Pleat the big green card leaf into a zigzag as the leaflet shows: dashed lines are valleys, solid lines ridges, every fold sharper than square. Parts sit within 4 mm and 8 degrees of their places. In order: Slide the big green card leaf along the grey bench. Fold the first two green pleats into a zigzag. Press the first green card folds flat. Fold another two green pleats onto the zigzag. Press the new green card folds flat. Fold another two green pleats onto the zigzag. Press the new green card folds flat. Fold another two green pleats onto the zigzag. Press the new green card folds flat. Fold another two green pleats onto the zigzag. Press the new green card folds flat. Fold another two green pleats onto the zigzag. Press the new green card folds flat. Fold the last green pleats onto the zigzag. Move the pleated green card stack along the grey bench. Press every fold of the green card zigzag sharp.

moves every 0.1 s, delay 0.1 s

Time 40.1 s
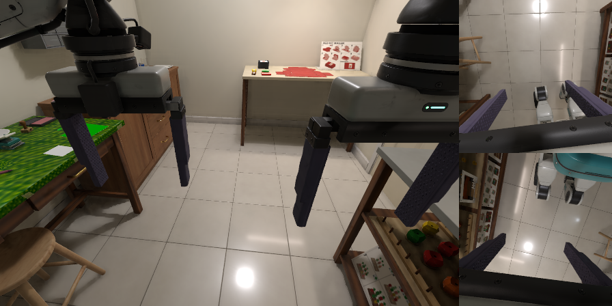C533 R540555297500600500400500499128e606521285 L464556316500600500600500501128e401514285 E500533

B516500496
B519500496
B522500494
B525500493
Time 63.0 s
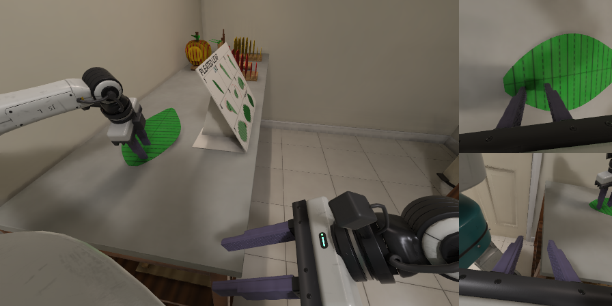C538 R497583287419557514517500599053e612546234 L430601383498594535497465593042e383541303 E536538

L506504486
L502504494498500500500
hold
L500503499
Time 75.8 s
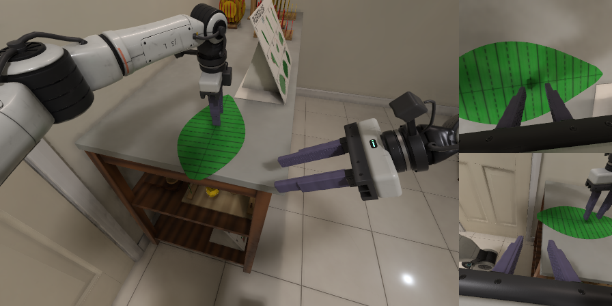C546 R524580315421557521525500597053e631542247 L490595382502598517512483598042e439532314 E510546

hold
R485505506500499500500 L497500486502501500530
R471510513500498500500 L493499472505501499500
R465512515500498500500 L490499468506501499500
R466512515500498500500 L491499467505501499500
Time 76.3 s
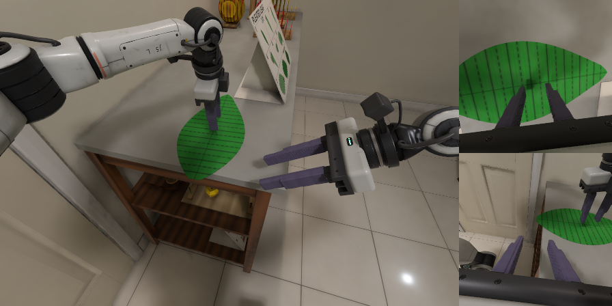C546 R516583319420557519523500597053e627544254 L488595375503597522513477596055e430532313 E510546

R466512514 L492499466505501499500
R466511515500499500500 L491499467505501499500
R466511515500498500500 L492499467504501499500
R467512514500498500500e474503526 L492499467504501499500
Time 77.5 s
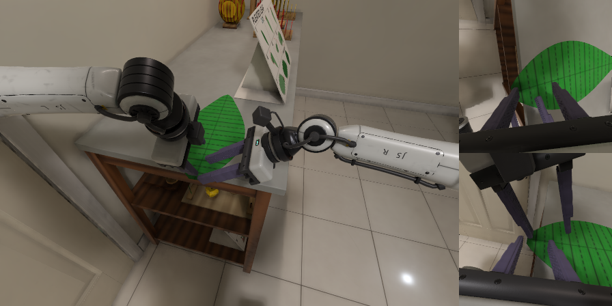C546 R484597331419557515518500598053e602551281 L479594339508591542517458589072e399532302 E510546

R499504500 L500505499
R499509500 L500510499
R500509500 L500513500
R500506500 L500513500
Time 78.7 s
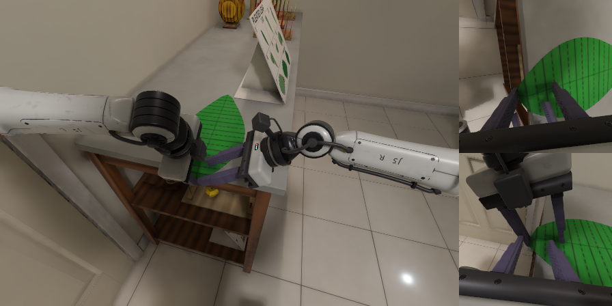C546 R484599331419556516519499598053e601553281 L479604339508591541517458589072e399537303 E510546

L500491504
L501491505e500491500
L501492504e500491500
R501504499 L501493504e502497501
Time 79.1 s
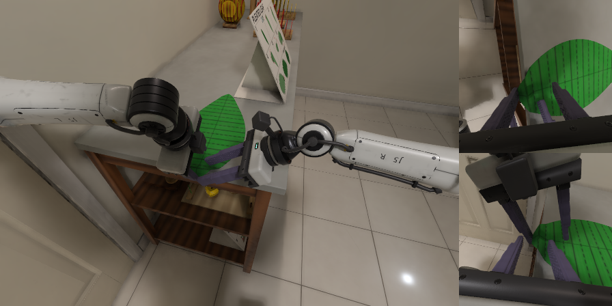C546 R484598331419556516519499598053e602552281 L479599340508591541517458589072e400533303 E510546

hold
L500500501
hold
R501504499498500499460
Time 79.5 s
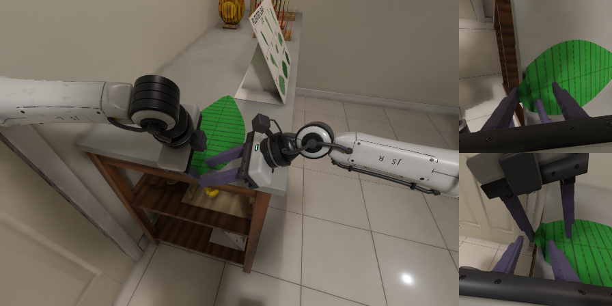C546 R484600331419557516519499598053e601553281 L479600341508591541517458589072e400535303 E510546

R501504499498500499460
R500504499499500499460
hold
hold
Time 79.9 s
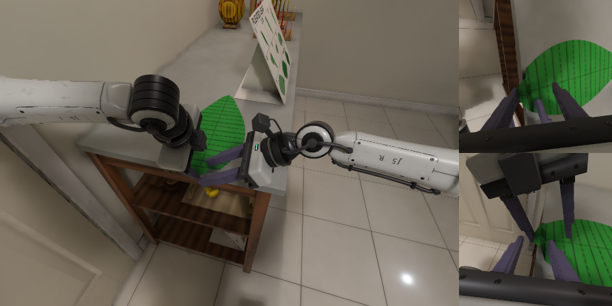C546 R484600332419557516519499598043e601553281 L479600341508591541517458589072e400535303 E510546

R500504498498499499480
hold
hold
R499504497499500500486 L500500500499500500500
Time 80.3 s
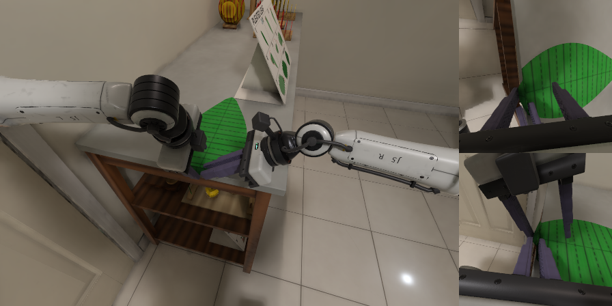C546 R484600332419557516519499598014e601553281 L479600341508591541517458589072e400535303 E510546

R499502497 L498500496492500501500
R500500498 L495501491485500503500
R500499498499499499500 L493500488482500504500
L493499487481500504468
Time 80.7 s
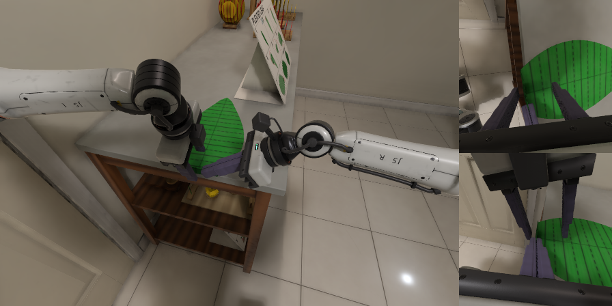C546 R484599331419557515519500598001e601552281 L477600337504597524518476595072e401533304 E510546

R500500500 L493498487482500504500
L494499489483500503500
L497499493489500502500
hold
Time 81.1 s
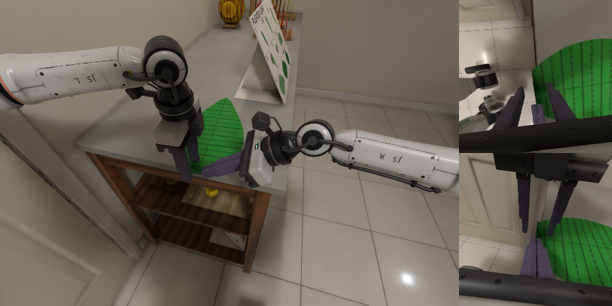C546 R484599331419557515518500598001e601552281 L475599333500600500518500598040e405533306 E510546

hold
L500501501501500500460
hold
L500500500
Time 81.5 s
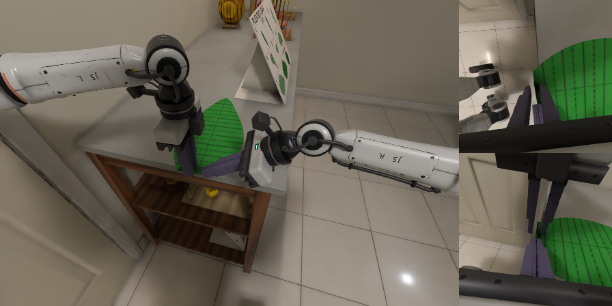C546 R484599331419557515518500598001e601552281 L475599333500600500519500598008e405533306 E510546

hold
hold
hold
R500500500500500500540
R500500500500500500540
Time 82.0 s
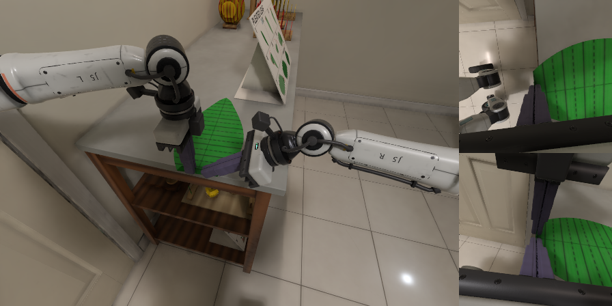C546 R484599331419557515518500598001e601552281 L475599333500600500518500598001e405533306 E510546

R500501500500500500540
R500501500499500500540
R500500501500500500528
R500500500500500500500
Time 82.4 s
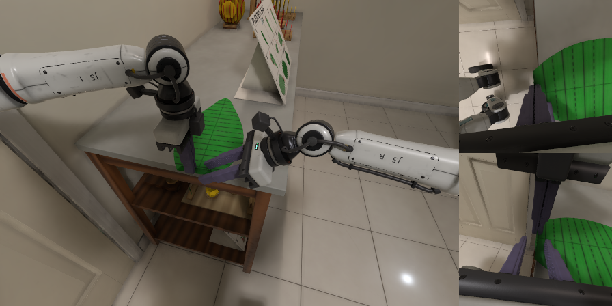C546 R484599331419557515518500598041e601553281 L475599333500600500518500598001e405533306 E510546

hold
R500500500
hold
hold
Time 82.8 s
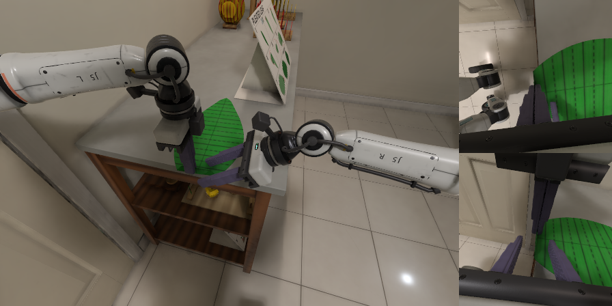C546 R484599331419557515518500598056e601553281 L475599333500600500518500598001e405533306 E510546

R497499501500502500500 L499501497500502500500
R493499504500506500500 L497501491500506500500
R492499504500507500500 L497500490499506500500
L498500493499503500500
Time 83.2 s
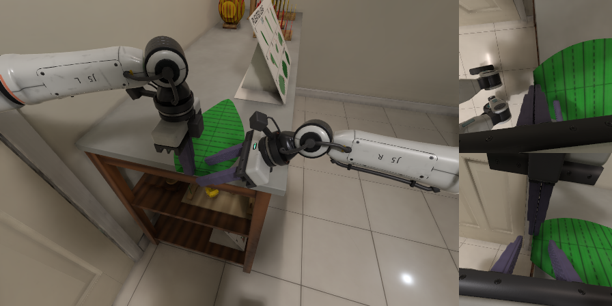C546 R483599332420557518522500597056e600551282 L475599331500600501523499597001e404533305 E510546

R500503500 L499502497
R501508500 L500505500
R500510500 L501508502
R501511499 L502511505
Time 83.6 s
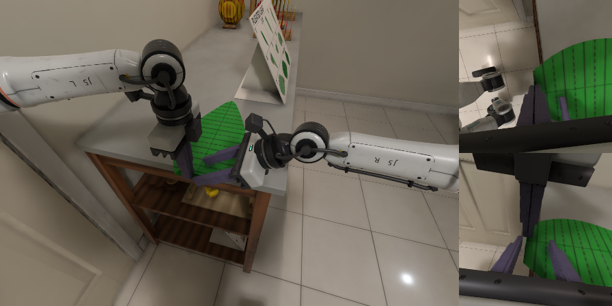C546 R481600333420557521525500597056e600550282 L474600329499600500525500597001e403534305 E510546

L502509508
L502502508
L502494508
L503489509
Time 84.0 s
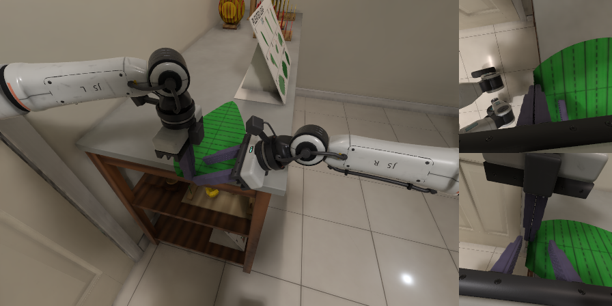C546 R481600333420555522526498597056e600551282 L475603331499600499526501597001e405535306 E510546

R501509499497500498478 L502488508
R501505500 L502489505
R501504500 L501492502
R501504500
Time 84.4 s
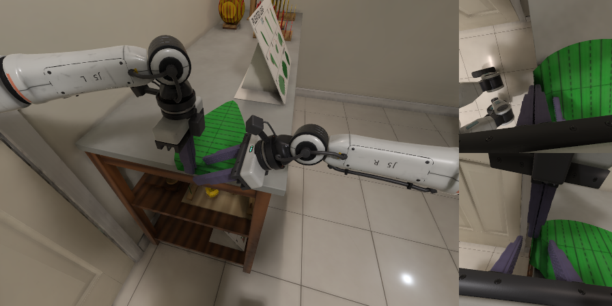C546 R481600333420556522526499597056e600550282 L475599333499600499526501597001e406533306 E510546

L500498501
hold
R500504497499499499487
R500504497
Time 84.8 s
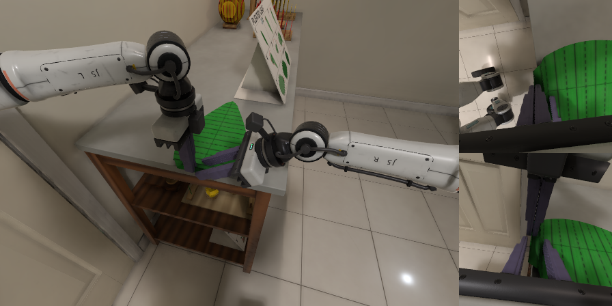C546 R482600334421557522526499597026e600550282 L475598333499600500526501597001e406533306 E510546

hold
hold
L500501501500499500510
L500501501500499500508
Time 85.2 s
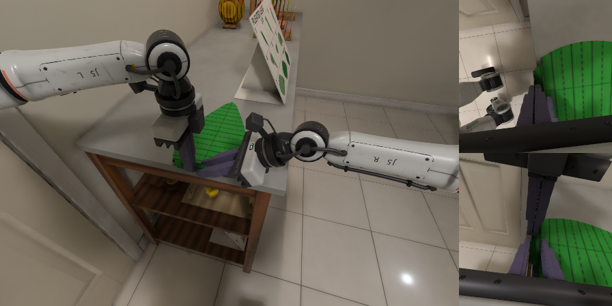C546 R482600334421557522526499597023e600550282 L475598333500600500526500597001e406533306 E510546

hold
hold
hold
hold
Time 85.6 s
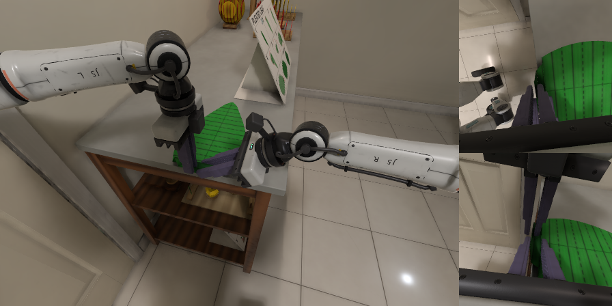C546 R482600334421557522526499597023e600550282 L475598333499600500525500597008e406533306 E510546

hold
R500500500500500500500 L500500500
hold
hold
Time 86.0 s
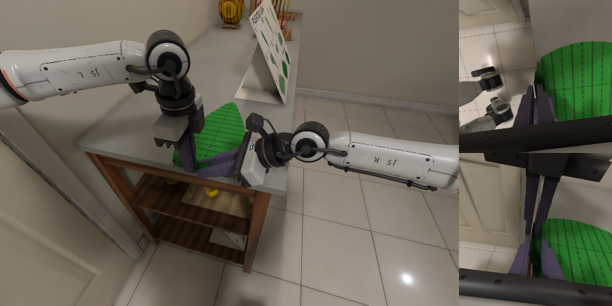C546 R482600334421557522526498597022e600550282 L475598333500600500525500597008e406533306 E510546

hold
hold
R499502498499499500500 L500501501
R499504497498499499500
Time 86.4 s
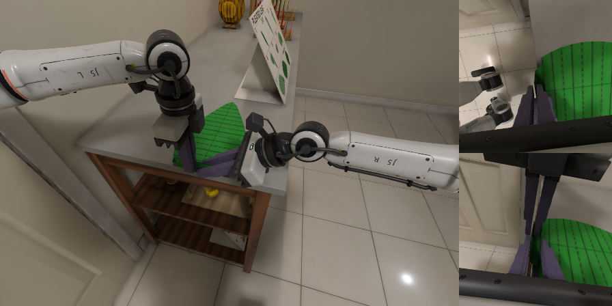C546 R482600334421557522526499597023e600550282 L475598333500600500525500597007e406533306 E510546

L500498501
R499503497498500500490 L500495501
R499503497499500500490 L500495502
R500503497499499500490
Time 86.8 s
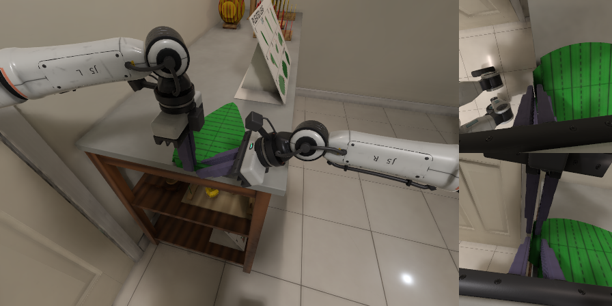C546 R482600334421557521526500597023e600550282 L475596333499600500525500597008e406533306 E510546

R500502498499499499490 L501499501
R500502499499500499493 L501499502500501500511
R500501499499500500495 L501499502
L501499502
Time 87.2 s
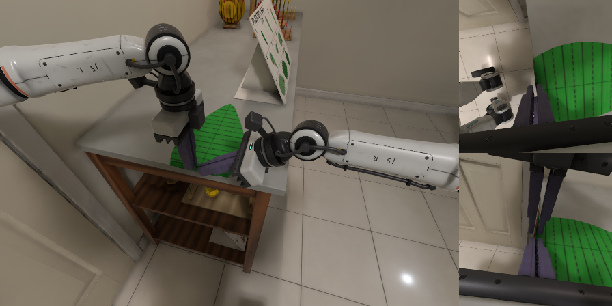C546 R482600333421557520525500597004e600550282 L476596334500600500526500597011e406532306 E510546

R500501500500500500500 L500498502
L500497502
L500501501
L500506500
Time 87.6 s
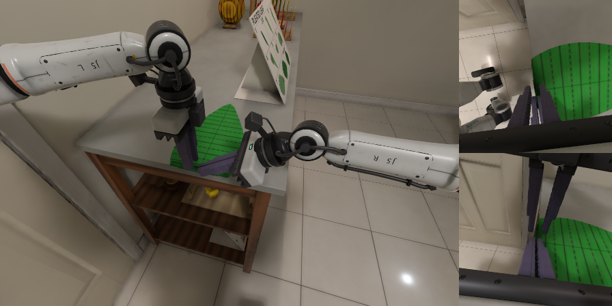C546 R482600333421557520525500597004e600550282 L476595335500600500526500597019e407532306 E510546

L499510500
L499511500500500499481
L500508500
L500504500
